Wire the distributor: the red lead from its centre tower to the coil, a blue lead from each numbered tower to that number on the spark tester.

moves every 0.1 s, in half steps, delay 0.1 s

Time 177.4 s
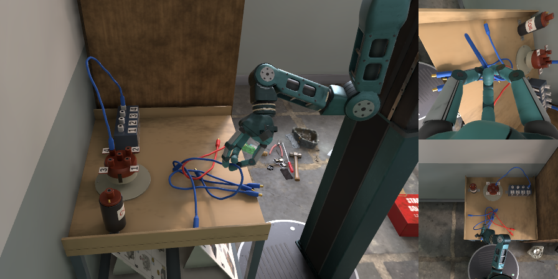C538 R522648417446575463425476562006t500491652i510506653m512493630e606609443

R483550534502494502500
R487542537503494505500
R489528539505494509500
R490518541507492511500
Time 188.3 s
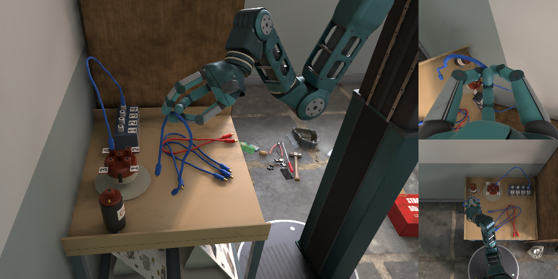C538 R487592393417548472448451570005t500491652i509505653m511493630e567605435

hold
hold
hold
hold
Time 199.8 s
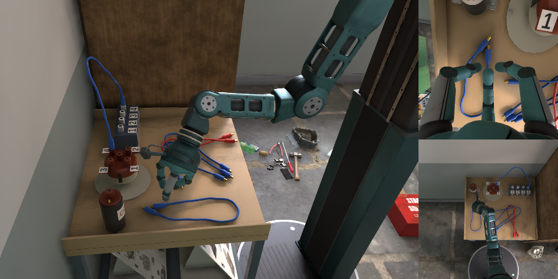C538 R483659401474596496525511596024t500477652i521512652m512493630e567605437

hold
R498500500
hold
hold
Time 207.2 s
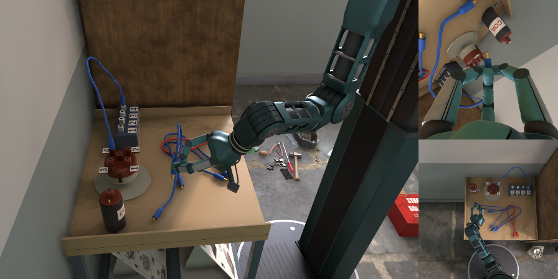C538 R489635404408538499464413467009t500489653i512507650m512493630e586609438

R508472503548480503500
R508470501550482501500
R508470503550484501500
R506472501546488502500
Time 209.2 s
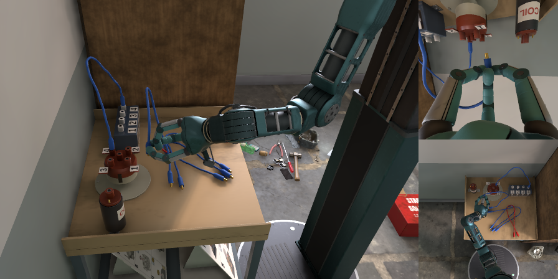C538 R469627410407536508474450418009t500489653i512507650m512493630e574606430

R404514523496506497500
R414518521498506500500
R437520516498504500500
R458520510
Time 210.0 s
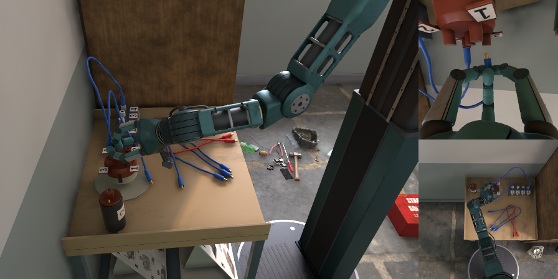C538 R446634416408537511469448420009t500489653i512507650m512493630e553597424

hold
hold
hold
hold
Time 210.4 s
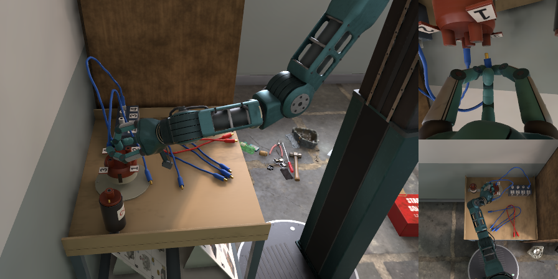C538 R446634416408537511469448420009t500489653i512507650m512493630e553596424

R500500500498502500500
R498504502494504499500
R495508503488506496500
R494516503486506496500
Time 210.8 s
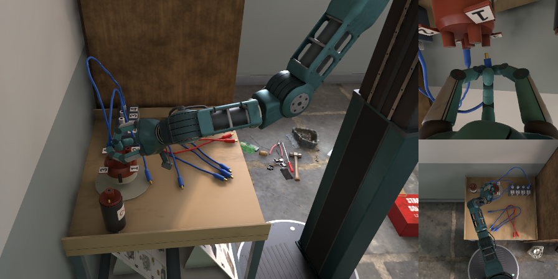C538 R446635416408538512467446423009t500489653i512507650m512493630e552596424

R494520503486506496500
R498518502
R500512502496500499500
hold
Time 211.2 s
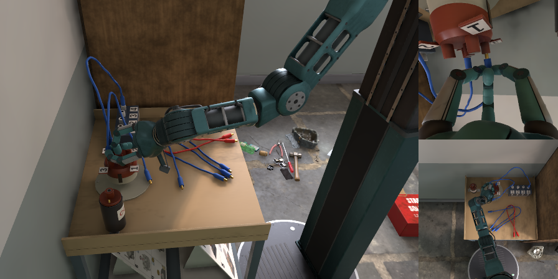C538 R445638417409541512464441428009t500489653i512507650m512493630e550595424

hold
R498506500
hold
hold
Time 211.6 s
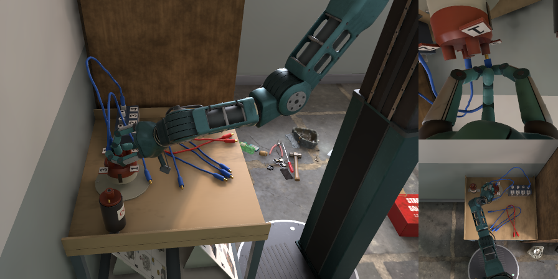C538 R445638417409541511464440428008t500490652i512507650m512493630e550595424

hold
hold
hold
R500508500
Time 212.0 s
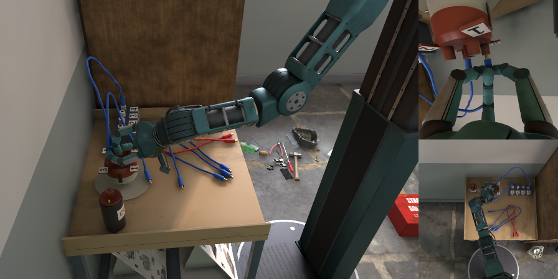C538 R445638417409541511464440428008t500490652i512507650m512493630e550595424

R500512502
R500518502
R500522502
R500524502
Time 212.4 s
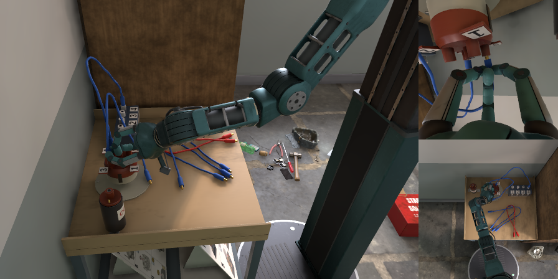C538 R445639417409540511465440428008t500491652i513507650m512493630e550595424

R500526502
hold
hold
hold
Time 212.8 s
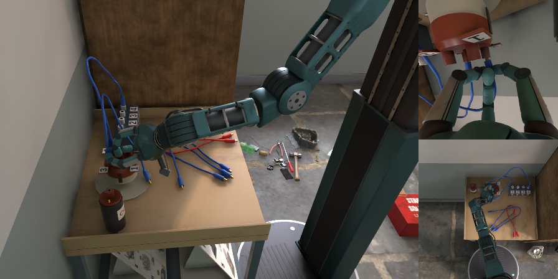C538 R445640417409539511465439428008t500493651i514508650m512493630e550595424

hold
hold
hold
R501522506
R501524508
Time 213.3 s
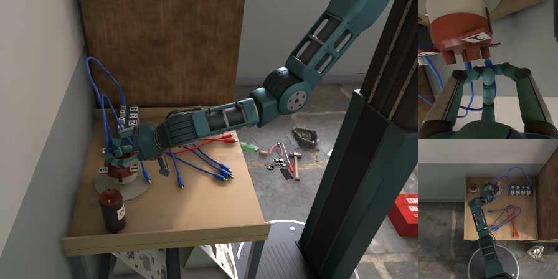C538 R445640417409539511465439428008t500493651i514508650m512493630e550595424

R503526510
R502526512
R502528514t500495500
R502530512t500494498
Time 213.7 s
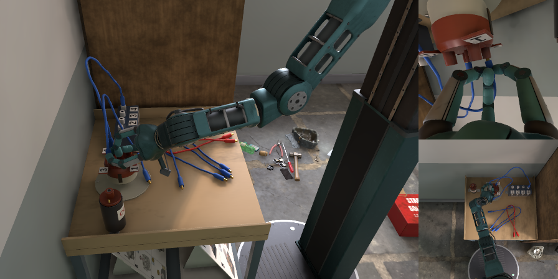C538 R445640417408539510466439428008t500494651i514508650m512493630e550595425

Rt500490499
R503524510t500497497
Rt500506494
Rt500514491
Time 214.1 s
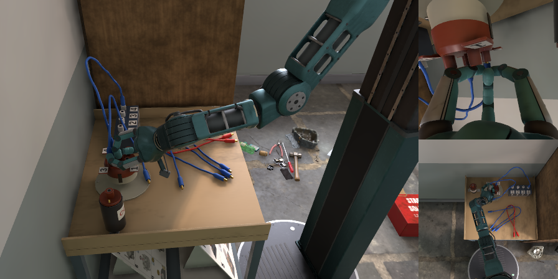C538 R444642417409539510466440428010t500485649i510505648m512493630e550595425

hold
hold
Rt500509499
Rt500518495
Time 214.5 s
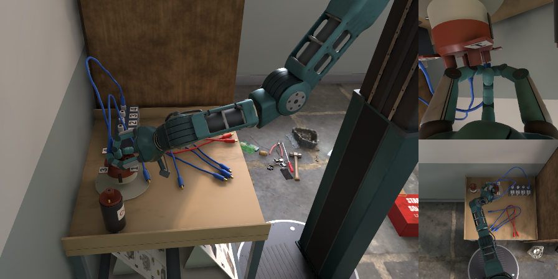C538 R445642417409540510466440428009t500485649i510506648m512493630e550595425

Rt500526489
R504520515t500531482
Rt500529483
R503514508t500522486
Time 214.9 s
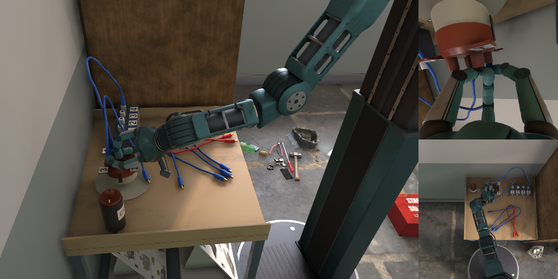C538 R445642417409540510465439428008t500492651i514508650m512493630e550595425

hold
hold
hold
hold
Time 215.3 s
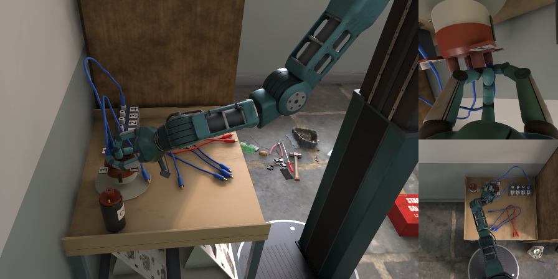C538 R445642417409539510465439429007t500494651i514508651m512493630e550595425

R501508504
R500502502
R498498498
R497494495
R497492495
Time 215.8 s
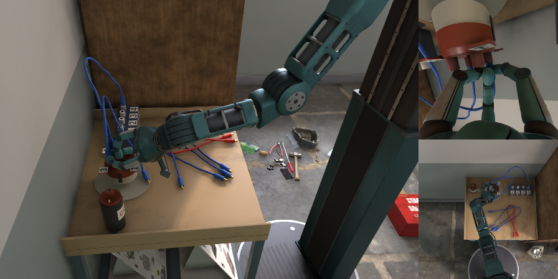C538 R445642417409541511464440428007t500494651i514508651m512493630e550595425

hold
hold
Rt500490500i492496494
Rt500487497i511506499
R496494497t500487497i510506498
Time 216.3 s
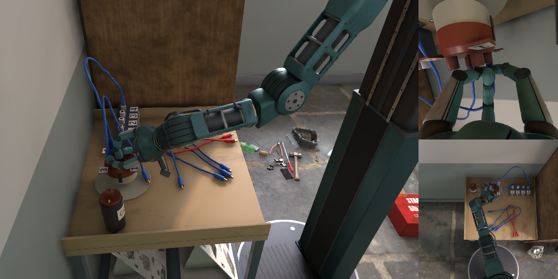C538 R445642417410541511464441428008t500492651i514508650m512493630e550595424

Rt500485497i512507499
Rt500491502i505503502
Rt500499502i499500503
Rt500510499
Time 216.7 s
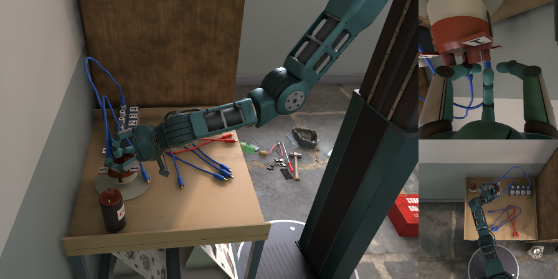C538 R444641417409541511464440428027t500475648i524514648m512493630e549594424

Rt500518493i497498502
Rt500520490
Rt500508495
Rt500499497
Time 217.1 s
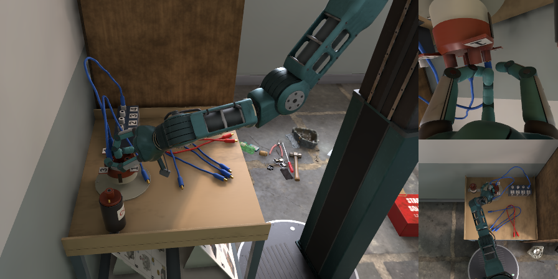C538 R445642417410541512464441428016t500489645i521512652m512493630e549595424

Rt500492498
Rt500487499
R500500500502500500500t500492503
R498500500506498501500t500499504
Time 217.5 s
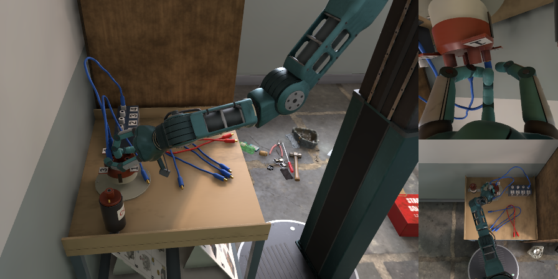C538 R444641417409541511464441428019t500484642i521512652m512493630e549594424

R498498500512496502500t500503504
R498494498518492502500t500507501
R498494498520492503500t500503501
R500496498518492500500t500500501
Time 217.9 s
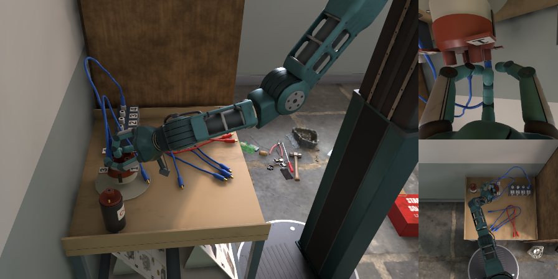C538 R444641417409539512467446423019t500483646i521512652m512493630e549594423

R500496498514494502500t500497502
R500498500
hold
hold
